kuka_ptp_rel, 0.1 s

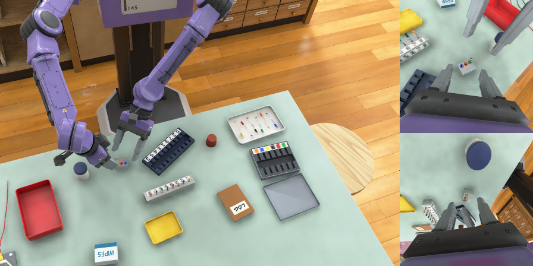R joints 107 25 44 46 122 97 45, 636 -243 91, -13 37 -92, -94 -34 0, 50. L joints 111 -14 45 70 84 21 51, 602 -186 47, 52 -48 -71, -68 -73 0, 62. Torso joints 719. Camera 1284 -251 1204, -50 23 -83, 28 95 9

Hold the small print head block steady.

L: PTP_REL {A1 -1.47, A2 -0.54, A3 0.23, A4 -1.95, A5 0.72, A6 0.33, A7 -1.83}
